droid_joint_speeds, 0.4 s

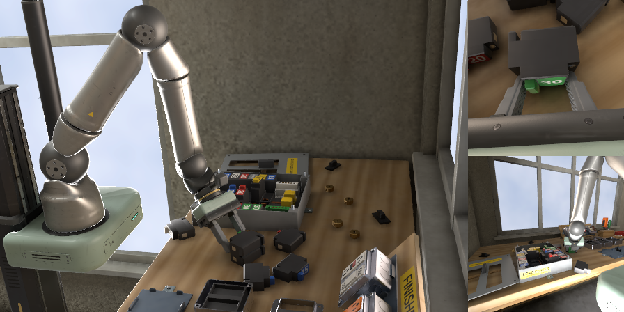R joints -9 33 15 143 -118 44 -13, 441 47 28, 55 -33 -77, -51 -86 0, 49. Torso joints 549. Camera 779 -1079 703, -26 90 -36, 97 25 -7

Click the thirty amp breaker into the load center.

[-0.06, -0.43, -0.03, -0.09, 0.84, -0.38, -0.93, 0.64, 0.000]
